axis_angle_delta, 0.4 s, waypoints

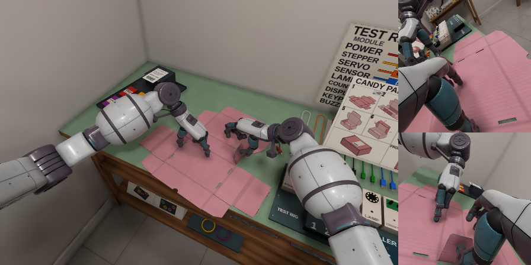R 803 -33 870, 0 35 -94, 35 88 33, 38, tips 21 18 143, 22 98 145, 9 54 93. L 743 114 821, 0 0 -100, -4 100 0, 69, tips 22 3 153, 21 -117 155, 9 -54 85. Base. Camera 204 -183 1558, 62 31 -72, 46 -89 1

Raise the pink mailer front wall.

right position: -3.1 -2.3 3.7; rotation: -0.08 -0.08 -0.99 5.9; gripper: 3.8; thumb: 0.1 0.0 0.0; index: 0.0 0.0 0.0; middle: 0.0 0.0 0.0
left position: 0.0 0.2 -2.3; rotation: 0.00 1.00 -0.01 0.4; gripper: 5.4; thumb: -0.1 -0.5 0.1; index: 0.0 0.2 0.1; middle: 0.0 0.0 0.2
base: 0.0 0.0 0.0
